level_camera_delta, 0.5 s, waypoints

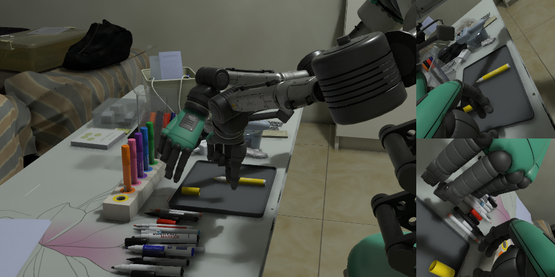R -70 492 1117, -31 94 17, -31 7 -95, 24, tips 15 27 125, 24 67 125, 7 66 125, -10 40 66, -21 39 60. L 53 473 1038, 0 100 0, 2 0 -100, 25, tips 15 -27 125, 24 -66 125, 7 -66 125, -10 -40 66, -21 -39 59. Base. Camera 1016, 0 35 94, 100 0 0

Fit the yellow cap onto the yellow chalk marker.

R530523525478490447501t500499499i500500500m500500500r500500499l501500499 L560543653500527500501t500500500i500499501m499499500r500500500l500500500 B500500500
